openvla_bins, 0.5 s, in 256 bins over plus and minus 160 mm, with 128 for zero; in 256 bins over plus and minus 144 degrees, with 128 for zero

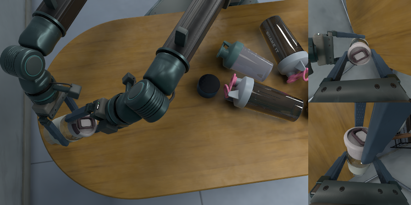R -218 68 792, 21 63 75, -29 77 -57, 73. L -175 53 749, -68 23 69, 72 39 58, 67. Camera 868, 0 -36 -93

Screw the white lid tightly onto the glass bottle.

128 128 128 128 128 128 202 128 127 128 128 128 128 255
